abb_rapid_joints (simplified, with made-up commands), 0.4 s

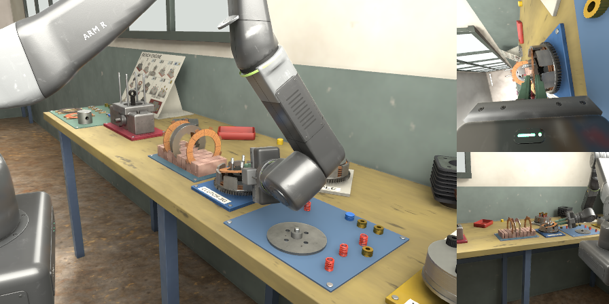R joints 9 67 77 80 79 -53, 577 120 66, 13 96 -26, -4 -26 -96, 8. Torso joints 472. Base. Camera 215 -562 360, 39 87 -31, 91 -41 2
MoveAbsJ [9.4,66.8,77.2,79.7,78.6,-53.2], v10, fine, tool0;
g_MoveTo 8.3;
Set_torso [472.4];
Set_base [0.0,0.0,0.0];

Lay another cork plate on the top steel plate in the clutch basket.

MoveAbsJ [11.4,64.8,77.8,77.5,79.9,-52.0], v80, fine, tool0;
g_MoveTo 9.2;
Set_base [0.0,0.1,0.0];
